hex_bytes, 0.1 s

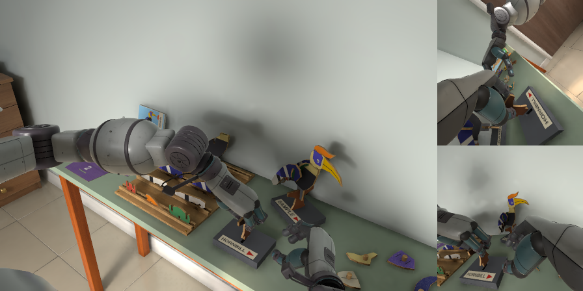R 163 609 574, -44 62 65, 63 -31 72, 36, tips 22 30 153, 34 86 154, 9 87 154. L 81 611 660, 31 89 32, -78 5 62, 1, tips 22 -46 152, 34 -68 154, 8 -67 154. Base. Camera 697, 1 51 86, 100 -1 0

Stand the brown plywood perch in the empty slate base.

800800800800800800B2B80080080080080080080080080080980D80F800800800FFF800800800800800800800800800800800800
